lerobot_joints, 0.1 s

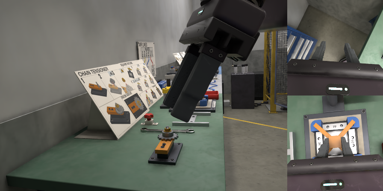R joints 66 128 -137 106 10 5 -96, 130 -604 85, 50 -19 -84, -37 -93 -1, 29. L joints -4 126 -23 137 -24 -13 -48, 412 350 253, 50 0 -87, 0 -100 0, 48. Torso joints 878. Base. Camera 468 627 319, -5 -98 -18, -99 7 -8
{"right_j1.pos": 65.6, "right_j2.pos": 128.1, "right_j3.pos": -137.0, "right_j4.pos": 105.5, "right_j5.pos": 10.0, "right_j6.pos": 4.9, "right_j7.pos": -96.0, "right_grip.pos": 27, "left_j1.pos": -4.5, "left_j2.pos": 126.4, "left_j3.pos": -22.8, "left_j4.pos": 136.6, "left_j5.pos": -23.7, "left_j6.pos": -13.0, "left_j7.pos": -47.8, "left_grip.pos": 44, "t1.pos": 877.9, "forward.pos": 0.0, "left.pos": 0.0, "turn_left.pos": 0.0}

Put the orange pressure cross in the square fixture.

{"right_j1.pos": 66.7, "right_j2.pos": 127.1, "right_j3.pos": -138.6, "right_j4.pos": 104.5, "right_j5.pos": 10.7, "right_j6.pos": 4.7, "right_j7.pos": -95.9, "right_grip.pos": 14, "left_j1.pos": -4.5, "left_j2.pos": 126.4, "left_j3.pos": -22.8, "left_j4.pos": 136.6, "left_j5.pos": -23.7, "left_j6.pos": -13.0, "left_j7.pos": -47.8, "left_grip.pos": 44, "t1.pos": 878.0, "forward.pos": -0.1, "left.pos": 0.1, "turn_left.pos": 0.0}
